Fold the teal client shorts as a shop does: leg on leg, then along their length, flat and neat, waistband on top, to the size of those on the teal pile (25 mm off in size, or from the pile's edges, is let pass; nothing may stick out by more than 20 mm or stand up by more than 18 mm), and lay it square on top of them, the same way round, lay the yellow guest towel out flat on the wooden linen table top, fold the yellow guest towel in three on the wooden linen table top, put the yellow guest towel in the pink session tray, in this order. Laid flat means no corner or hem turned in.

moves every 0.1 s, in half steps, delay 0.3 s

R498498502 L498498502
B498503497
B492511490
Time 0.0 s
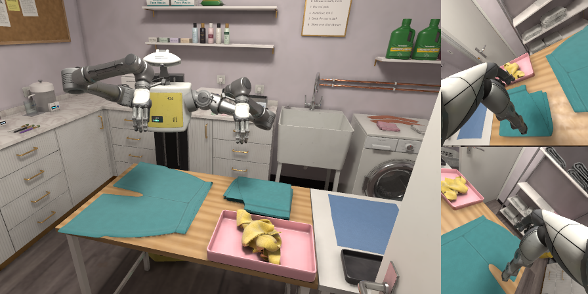C523 R423591531500600500504500400104t509490633i525612635m507613635r489613631e336552567 L524608546500600500496500600104t509510633i525388635m507387635r489387631e566612626

B484522480
B477533471
B471542464
B467549458
B465552454
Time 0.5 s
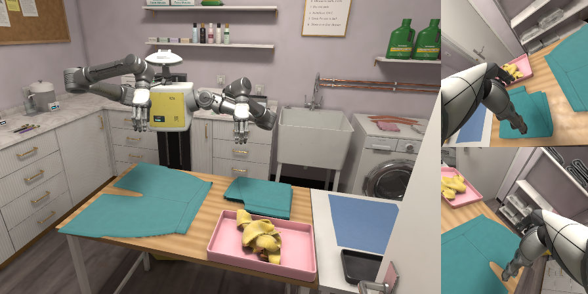C523 R423591537500600500499500400104t509490633i525612635m507613635r489613631e339552577 L524608546500600500502500600104t509510633i525388635m507387635r489387631e572612624

B465553453
B466551455
B469547459
B474539466
B479530473
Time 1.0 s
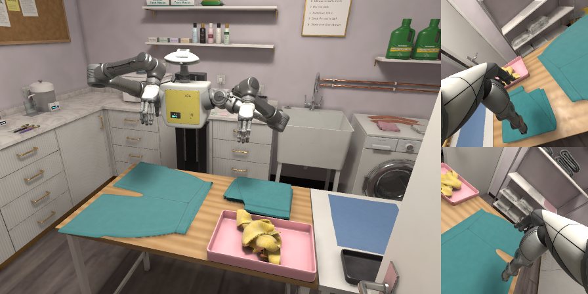C523 R427591554500600500484500401104t509490633i525612635m507613635r489613631e347552603 L529608549500600500516500599104t509510633i525388635m507387635r489387631e584612619

B486519482
B494508492
hold
hold
hold
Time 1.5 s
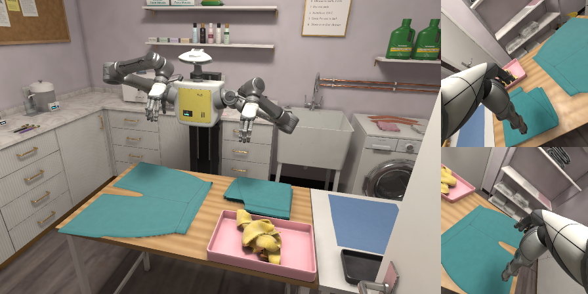C523 R431590565500600500474500403104t509490633i525612635m507613635r489613631e358553625 L532608550500600500526500597104t509510633i525388635m507387635r489387631e595612613

R505496507
hold
hold
hold
hold
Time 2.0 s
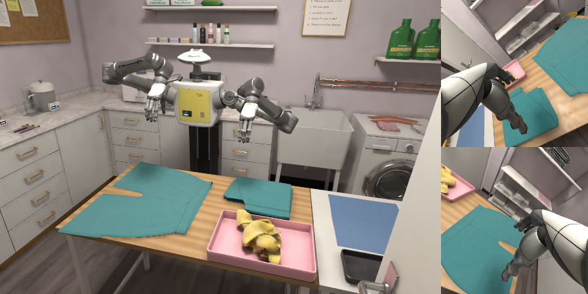C523 R431591565500600500474500403104t509490633i525612635m507613635r489613631e358552625 L531608550500600500526500597104t509510633i525388635m507387635r489387631e595612613

hold
hold
R499494504 L499494504
R499482504e500486498 L499480504e498484498
R497464504e500468498 L498462502e498466498
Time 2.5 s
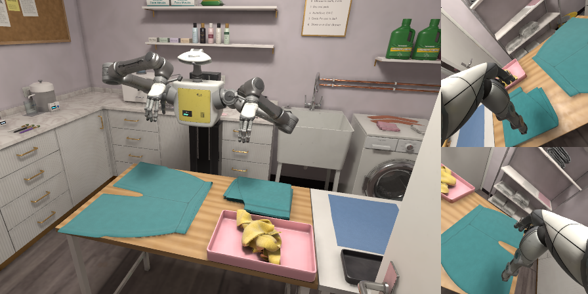C523 R430591565500600500474500403104t509490633i525612635m507613635r489613631e358552625 L531608550500600500526500597104t509510633i525388635m507387635r489387631e595612613

R497448504e502456498 L497448504e496454497
R497444504e504454499 L499444504e497452495
R500450502e502458498 L499450504e497454495
R500456502e503460496 L500456502e498458498
R500462502e501462496 L498462502e498462500
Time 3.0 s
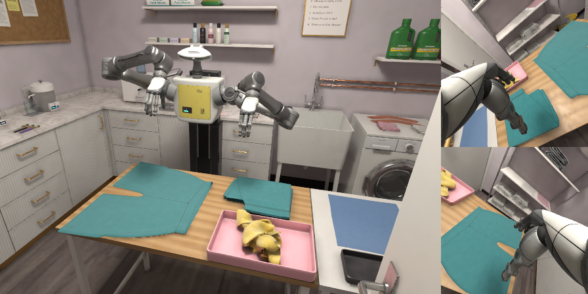C523 R430581565500600500474500403104t509490633i525612635m507613635r489613631e358544625 L531598550500600500526500597104t509510633i525388635m507387635r489387631e595603613

R497472504e499470496 L498472502e498472502
hold
L499496504
hold
hold
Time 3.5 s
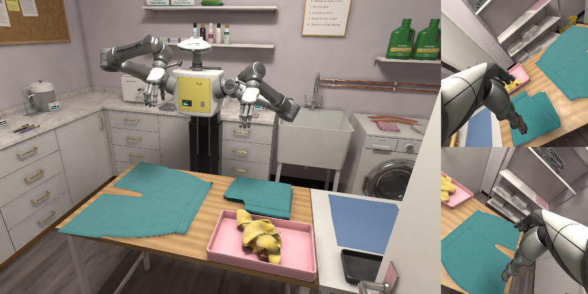C523 R430573565500600500474500403104t509490633i525612635m507613635r489613631e358535625 L531591549500600500526500597104t509510633i525388635m507387635r489387631e595595613

hold
R499498504
R503502505501500496500
R513508506502500488500
R526516511504500478500e494516497
R539522517506502467500e490518500
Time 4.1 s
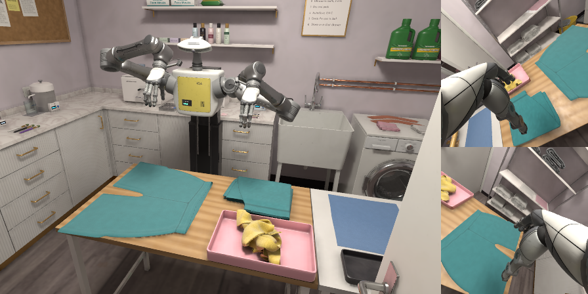C523 R431573565501600500474501403104t509490633i525612635m507613635r489613631e358535625 L531591550500600500526500597104t509510633i525388635m507387635r489387631e595595613

R553524524508504455500e484528499
R564524530514508446500e480540496
R574520538520510435500e478546498 L497498504
R581512546526516424500e476554500
R582496550536522415500e471560503
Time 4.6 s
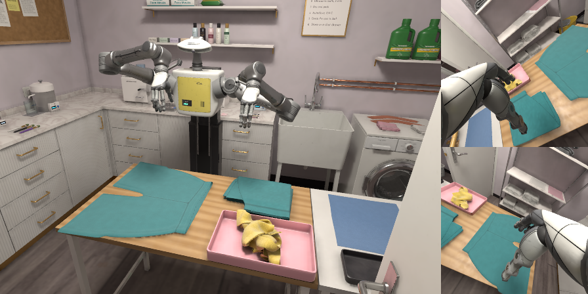C523 R444579570533594507474516405104t509490633i525612635m507613635r489613631e355541624 L531590550500600500526500597104t509510633i525388635m507387635r489387631e595595613

R580478553547526409500e469566504
R570460552559532403500e468568508
R555440543570536397500e463576513
R534426527583540393500e465584516
R507418507595544392500e466588520
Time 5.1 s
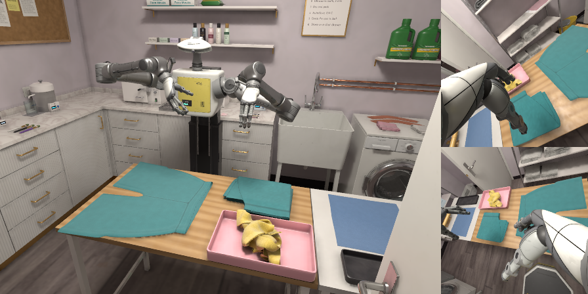C523 R468575583590540519486565425104t509490633i525612635m507613635r489613631e347555625 L531591549500600500526500597104t509510633i525388635m507387635r489387631e595595613

R477422483606544391500e465588524
R448434462614544389500
R420456440620544390500
R396488426624544389500
R378526421624544389500
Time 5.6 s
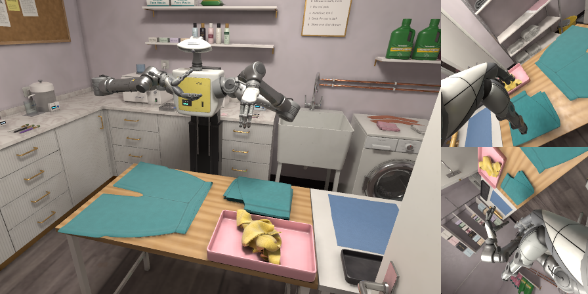C523 R469554581588456480542590487104t509490633i525612635m507613635r489613631e340570630 L531591550500600500526500597104t509510633i525388635m507387635r489387631e595595613

R368566423622546388500
R366602434618548390500e479582549
R368634453613550393500e482576552
R374656477608554400500e484568552
R384670503601558407500e486562554
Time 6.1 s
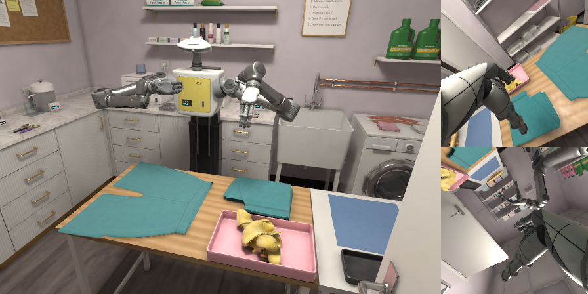C523 R434563556510484402599490512104t509490633i525612635m506613635r489613631e331593643 L531591550500600500526500597104t509510633i525388635m507387635r489387631e595595613

R395674529593562416500e488554553
R409672550585564426500e491546549
R423662567577564437500e491540547
R434646579569562448500e494534544
R443628587563560459500e495530540
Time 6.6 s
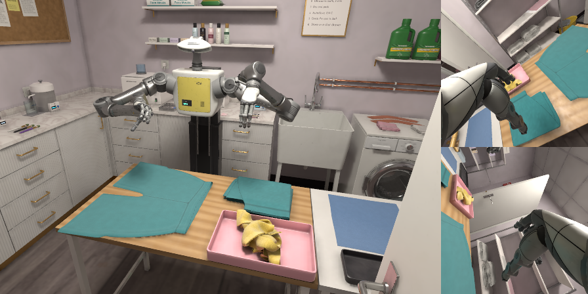C523 R405610559487571431552446434104t509490633i525612635m506613635r489613631e327609658 L531591550500600500526500597104t509510633i525388635m507387635r489387631e595595613

R455608587554554469500e498524530
R464590583547548478500e497518526
R470572576537540485500e498514524
R478554563530532489500
R485538548523522494500
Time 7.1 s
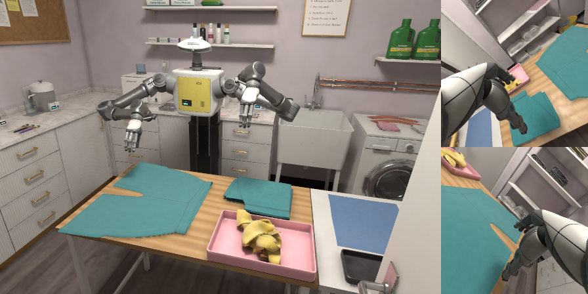C523 R391644582496598482494482402104t509490633i525612635m506613635r489613631e325616669 L531591550500600500526500597104t509510633i525388635m507387635r489387631e595595613

R490522531515514497500
R495508517
R499500506502502500500
R500498502
hold
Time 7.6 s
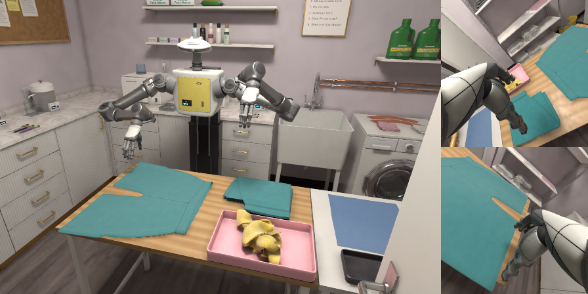C523 R387653593500600500475500403104t509490633i525612635m506613635r489613631e325619673 L531591550500600500526500597104t509510633i525388635m507387635r489387631e595595613

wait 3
R499496504
hold
hold
L497498504
Rt501503501i500496501m500496500r500496500 L491504502t501496501i500504501m500504500r500504500e502494500
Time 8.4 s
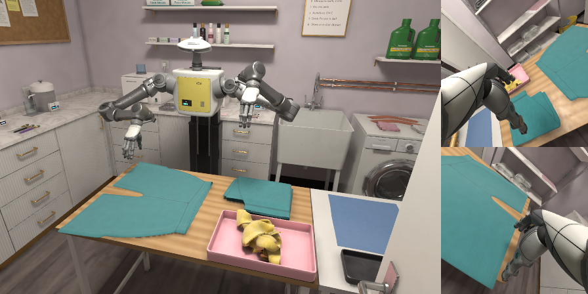C523 R387652593500600500475500403104t509490633i525612635m507613635r489613631e324618673 L531591550500600500526500597104t509510633i525388635m507387635r489387631e595595613

Rt501507501i500493501m500493500r500493500 L483512503t501493501i500507501m500507500r500507500e506490503
R499500504t502510501i500490500m500490500r500490500 L473520505t502490500i500510500m500510500r500510500e500488498
Rt502511500i500490499m500489500r500489500 L460528505t502490500i500510500m500511500r500511500e494500491
R499502504t502509499i500491499m500489500r500489500 L450538505t502490500i500510500m500511500r500511500
R499504504t501509500i500491500m500489500r500489500 L444548506t502490500i500510500m500511500r500511500
R501506506t501509500i500490500m500489500r500489500 L442554506t502490500i500510500m500511500r500511500
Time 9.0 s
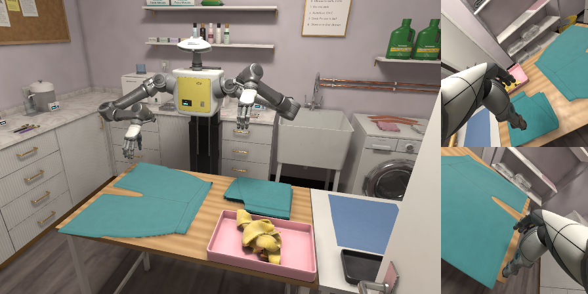C523 R387653593500600500475500403088t510499634i525603636m506604635r489604631e324618673 L527594550500600500526499597088t510501634i525397636m506396635r489395631e596593613

R501506506t502510500i500489500m500489500r500489500 L440560505t502490500i500510500m500511500r500511500
R501506506t502510500i500495500m500495500r500495500 L442562506t501491500i500504500m500505500r500505500
R501508506t501503500i500495500m500495500r500495500 L446562504t501497500i500504500m500505500r500505500
R501510506t500503500i500497500m500497500 L450564505t500497500i500504500
R501512506i500498500m500499500 L453566503t500498500m500502500
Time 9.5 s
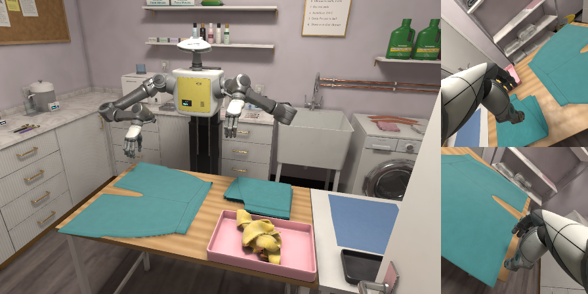C523 R388654594500600500475500403057t512513634i525587635m506587635r489587631e325620674 L512608550500600500526499597056t513486634i525413636m506413635r489413631e588602607

R501512506t501512498i500494499m500497499 L455566504t501488499i500508499m500504500
R501512504t500501500i500499500m500499500 L459566503500498500500t500499500i500501500m500501500
R501512504500502500500t500505500i500497500m500497500 L463568503i500499500
R501512506t499496501i500502501m500501501 L465570502
R501514506m500501500 L469572500498500502500m500499500
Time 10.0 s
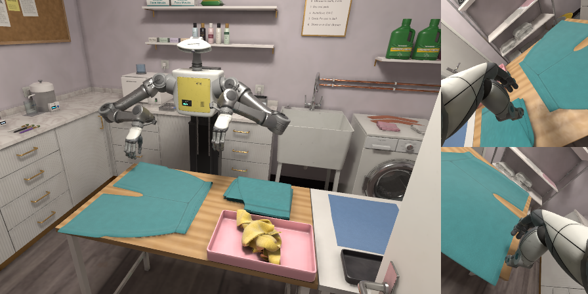C523 R388657595500600500475500403048t513519634i525583635m506584635r489584631e325621675 L500624550500600500526500597046t514480634i525418636m506417635r489416631e581612605

R501514506 L472570499
R503514505 L476572500
R501516504t500499500e501502504 L478572500e472552521
R501520504 L482574499e473552525
R501520506 L486570499
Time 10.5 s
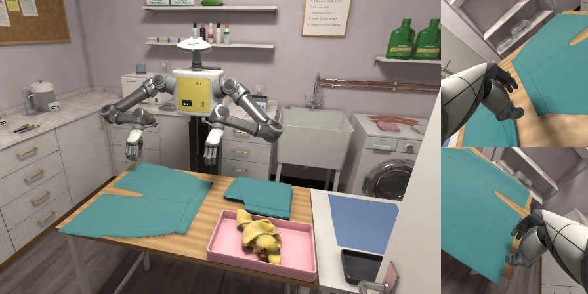C523 R388661596500600500474500403047t513519634i525583636m506583635r489584631e326624677 L491645550500600500525500597047t513481634i525417636m506417635r489416631e574626608

R501516506 L490560500
R501514504 L492548501
R502510502 L494536501
R502508502 L498524500
L500512500
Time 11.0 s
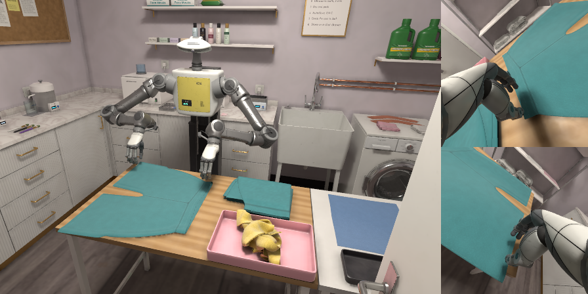C523 R388666597500600500474500403048t513519634i525583636m506583635r489584631e327625679 L486663549500600500525500597048t513481634i525417636m506417635r489416631e569636614

hold
hold
hold
hold
hold
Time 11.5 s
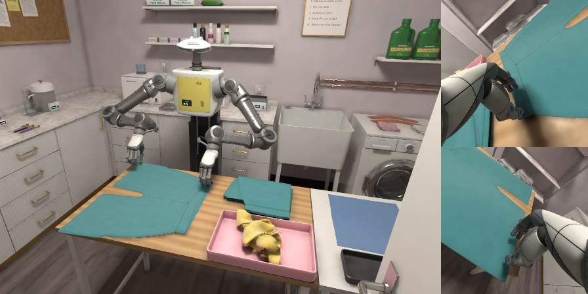C523 R388668597500600500474500403048t513519634i525583636m506583635r489584631e327626679 L486668549500600500525500597048t513481634i525417636m506417635r489416631e569638615

L501496504
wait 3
R500504502 L500502500
R502508502498500500500 L500508500
R501512504496498501500 L500514500498500500500
R503514505 L500514500
R504512503 L500512502496500501500
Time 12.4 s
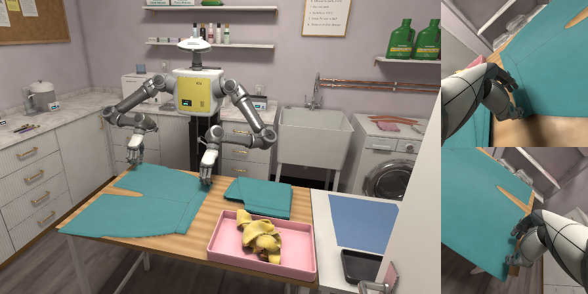C523 R388668597500600500474500403048t513519634i525583636m506583635r489584631e327627680 L486668549500600500525500597048t513481634i525417636m506417635r489416631e569638615

R502510500498500500500 L502512502
hold
hold
hold
R502500502 L500500500
